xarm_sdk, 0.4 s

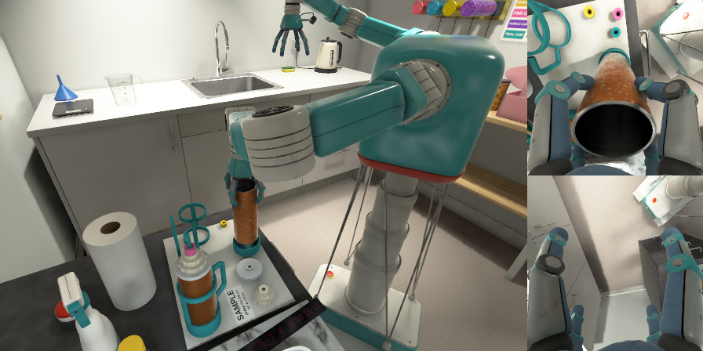R 511 -198 502, 0 0 -100, 0 100 0, 126, tips 0 -73 123, 72 0 123, 0 72 123, -72 0 123. L 364 371 210, -1 0 -100, 0 -100 0, 66, tips 0 37 122, 39 0 123, 0 -42 123, -40 0 123. Base. Camera 3 889 662, 43 -74 -53, -87 -50 0
right.set_servo_cartesian([511.3, -198.0, 502.2, 179.9, -0.1, 179.9])
right.set_gripper_position(850)
right.move_thumb(0.0, -72.6, 123.2)
right.move_index(72.4, 0.0, 123.3)
right.move_middle(0.0, 72.4, 123.3)
right.move_ring(-72.4, 0.0, 123.3)
left.set_servo_cartesian([364.1, 370.6, 209.9, 179.8, 0.3, 0.1])
left.set_gripper_position(442)
left.move_thumb(0.0, 37.4, 122.4)
left.move_index(39.1, 0.0, 122.7)
left.move_middle(0.0, -41.7, 122.8)
left.move_ring(-40.0, 0.0, 122.8)
base.move(0.0, 0.0, 0.0)

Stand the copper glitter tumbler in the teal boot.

right.set_servo_cartesian([511.3, -198.2, 502.1, 179.9, -0.1, 179.9])
left.set_servo_cartesian([363.1, 370.9, 204.5, 180.0, -0.1, 0.1])
left.set_gripper_position(341)
left.move_thumb(0.0, 7.4, 110.4)
left.move_index(-3.9, -1.0, 101.7)
left.move_middle(0.0, 3.6, 101.1)
left.move_ring(4.0, -1.0, 101.8)
